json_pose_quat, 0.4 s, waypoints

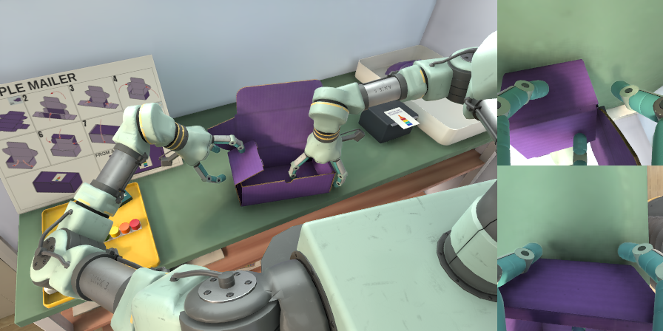R 466 -109 22, 9 -11 -99, -85 51 -14, 106, tips 0 -55 147, 48 28 147, -64 34 143. L 516 140 85, 15 -68 -72, 93 33 -12, 81, tips 0 47 147, 41 -24 147, -43 -25 147. Base. Camera -54 230 665, 67 -18 -73, -26 -97 0
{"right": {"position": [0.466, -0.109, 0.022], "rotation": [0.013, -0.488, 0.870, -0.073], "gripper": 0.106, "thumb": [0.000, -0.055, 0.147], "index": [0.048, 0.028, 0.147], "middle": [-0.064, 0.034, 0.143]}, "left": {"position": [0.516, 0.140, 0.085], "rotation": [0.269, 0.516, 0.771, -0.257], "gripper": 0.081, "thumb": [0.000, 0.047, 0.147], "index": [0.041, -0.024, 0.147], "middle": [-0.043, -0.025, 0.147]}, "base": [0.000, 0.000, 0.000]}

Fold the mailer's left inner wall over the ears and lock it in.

{"right": {"position": [0.464, -0.108, 0.011], "rotation": [0.001, -0.488, 0.869, -0.084], "gripper": 0.109, "thumb": [0.000, -0.054, 0.147], "index": [0.046, 0.027, 0.147], "middle": [-0.064, 0.039, 0.145]}, "left": {"position": [0.512, 0.125, 0.071], "rotation": [0.258, 0.482, 0.813, -0.201], "gripper": 0.058, "thumb": [0.000, 0.038, 0.146], "index": [0.029, -0.017, 0.145], "middle": [-0.030, -0.018, 0.145]}}
